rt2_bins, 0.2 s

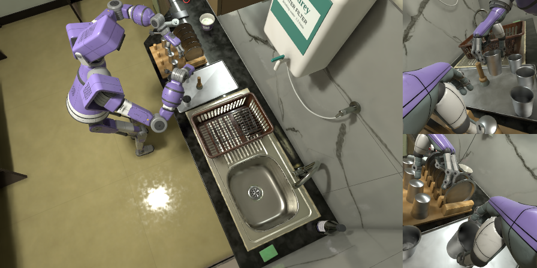R 521 -116 1003, -2 14 -99, 79 61 7, 47, tips 15 14 124, 24 76 125, 6 76 125, -10 42 56. L 515 64 1005, -9 -30 -95, -63 75 -18, 65, tips 15 -7 125, 24 -87 125, 6 -86 126, -10 -41 66. Base. Camera 288 -969 2293, 12 33 -94, 92 -39 -2

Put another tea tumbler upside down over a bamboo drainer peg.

0 129 130 134 155 136 121 170 128 128 128 128 128 128 128 128 128 128 128 128 133 130 138 104 140 141 81 128 128 128 128 128 128 128 128 128 128 128 128 128 128 128
